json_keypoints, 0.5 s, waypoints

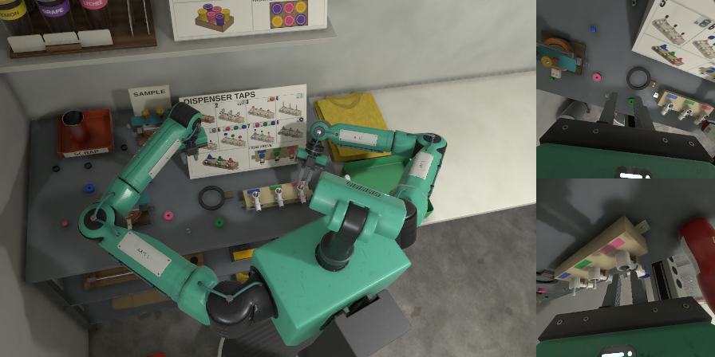R 444 -244 89, -43 49 -76, -71 -70 -5, 17. L 612 123 260, 0 0 -100, -11 -99 0, 28. Base. Camera -152 389 1453, 42 -33 -85, -48 -87 10
{"right": {"points": [495.5, -302.4, 179.9, 456.7, -230.9, 89.8, 430.4, -256.8, 88.1]}, "left": {"points": [612.0, 123.5, 380.0, 609.3, 99.2, 260.1, 614.7, 147.0, 259.9]}, "base": [0.0, 0.0, 0.000]}

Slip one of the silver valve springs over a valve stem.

{"right": {"points": [480.4, -355.7, 254.5, 461.0, -306.0, 145.4, 431.1, -327.7, 147.1]}, "left": {"points": [532.0, 175.1, 309.0, 529.6, 150.2, 189.2, 532.9, 198.3, 188.8]}}
